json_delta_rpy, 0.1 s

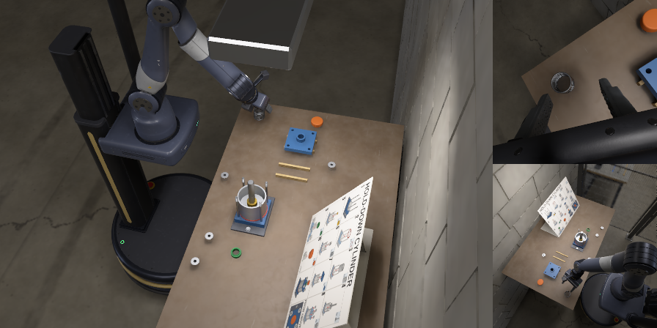R 403 153 104, 15 49 -86, 96 -29 0, 68. Base. Camera 755 -1036 1345, -21 58 -78, 96 27 -5

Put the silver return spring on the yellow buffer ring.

{"arm": {"position": {"x": -2.4, "y": 11.9, "z": -6.4}, "rotation": {"roll": 0.0, "pitch": -0.1, "yaw": 1.6}}}
